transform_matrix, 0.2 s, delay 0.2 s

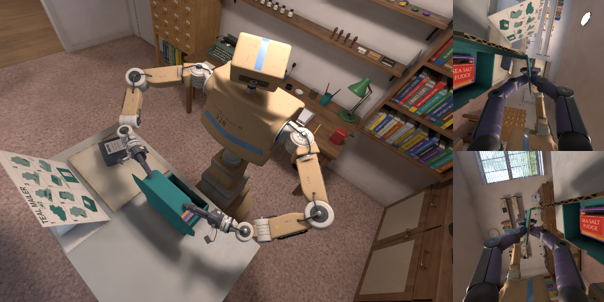R 484 -102 1148, 23 97 -7, -20 -3 -98, 2, tips 0 -10 146, 0 8 145. L 477 102 1148, 29 -95 -7, 21 -1 98, 2, tips 0 11 146, 0 -8 146. Base. Camera 688 321 1932, -54 -29 -79, -63 76 15
right matrix: 0.952 -0.200 0.231 0.484 -0.241 -0.025 0.970 -0.102 -0.188 -0.979 -0.072 1.148; gripper: 0.002; thumb: 0.000 -0.010 0.146; index: 0.000 0.008 0.145
left matrix: 0.932 0.209 0.295 0.477 0.303 -0.009 -0.953 0.102 -0.197 0.978 -0.072 1.148; gripper: 0.002; thumb: 0.000 0.011 0.146; index: 0.000 -0.008 0.146
base: 0.000 0.000 0.000

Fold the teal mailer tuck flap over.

right matrix: 0.578 -0.759 0.301 0.497 -0.460 0.001 0.888 -0.160 -0.674 -0.652 -0.349 1.158; gripper: 0.021; thumb: 0.000 -0.019 0.145; index: 0.000 0.020 0.146
left matrix: 0.547 0.759 0.355 0.486 0.500 0.044 -0.865 0.160 -0.672 0.650 -0.355 1.157; gripper: 0.024; thumb: 0.000 0.021 0.146; index: 0.000 -0.020 0.146
